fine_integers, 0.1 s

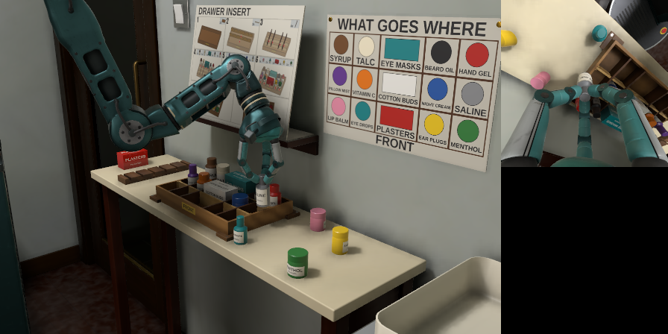R 463 -122 949, 4 1 -100, -32 95 0, 12, tips 0 -14 151, 13 7 151, -12 7 152. Base. Camera -54 -1131 1335, 41 86 -31, 90 -44 -1
46314,-12213,94850,-5045,30590,68,1175,0,-1383,15131,1280,739,15127,-1206,696,15170,0,0,0

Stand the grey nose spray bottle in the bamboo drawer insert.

45741,-9449,94943,-5239,30920,0,0,0,-104,14434,-416,-259,14037,592,-302,14072,-9,-3,1
